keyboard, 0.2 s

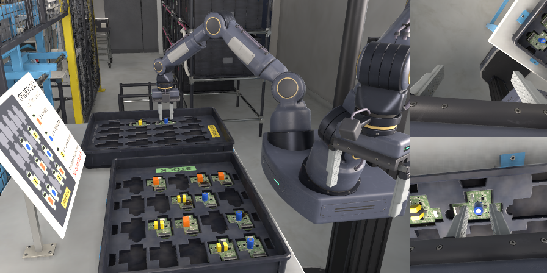R -163 563 1556, 0 100 0, 99 0 17, 34. L 276 348 580, 0 100 0, -61 0 79, 110. Base. Camera 624, 0 39 92, 100 -1 0

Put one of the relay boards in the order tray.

R> d4 r27 s10 q4
